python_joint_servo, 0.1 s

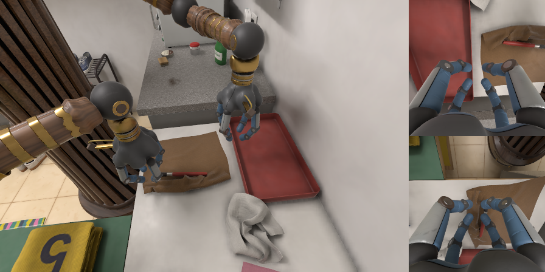R joints 60 64 -108 119 58 -89 -5, 530 -208 903, 0 0 -100, 35 94 0, 33, tips 0 -27 179, 26 0 179, 0 26 179, -26 0 179. L joints 19 60 -73 76 62 -90 120, 761 -2 953, 0 -14 -99, -35 -93 14, 40, tips 0 30 179, 30 0 179, 0 -30 178, -29 0 179. Torso joints 450. Base. Camera 834 -444 1419, -26 62 -74, 94 33 -5
right.servo_j([1.040, 1.113, -1.884, 2.085, 1.014, -1.550, -0.089])
right.gripper.move(0.033)
right.move_thumb(0.000, -0.027, 0.179)
right.move_index(0.026, 0.000, 0.179)
right.move_middle(0.000, 0.026, 0.179)
right.move_ring(-0.026, 0.000, 0.179)
left.servo_j([0.336, 1.039, -1.278, 1.319, 1.074, -1.573, 2.090])
left.gripper.move(0.040)
left.move_thumb(0.000, 0.030, 0.179)
left.move_index(0.030, 0.000, 0.179)
left.move_middle(0.000, -0.030, 0.178)
left.move_ring(-0.029, 0.000, 0.179)
torso.move(0.450)
base.move(0.000, 0.000, 0.000)

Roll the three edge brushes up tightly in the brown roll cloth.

right.servo_j([1.044, 1.112, -1.888, 2.088, 1.011, -1.549, -0.089])
right.gripper.move(0.034)
right.move_thumb(0.000, -0.027, 0.178)
right.move_index(0.026, 0.000, 0.178)
right.move_middle(0.000, 0.027, 0.179)
right.move_ring(-0.027, 0.000, 0.179)
left.move_middle(0.000, -0.030, 0.179)
